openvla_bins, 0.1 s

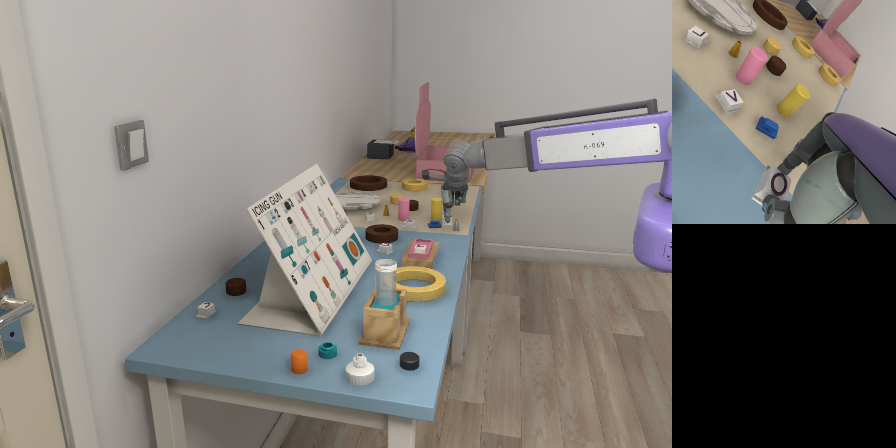R 327 -24 1697, 3 95 32, 11 -32 94, 5, tips 15 29 122, 15 67 123, 7 32 75, -8 28 68, -17 30 59. Base. Camera 597, -2 -95 -32

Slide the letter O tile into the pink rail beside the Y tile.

123 125 120 127 102 121 0 129 129 127 128 128 128 128 128 127 128 128 127 128 128 128 128 128 128
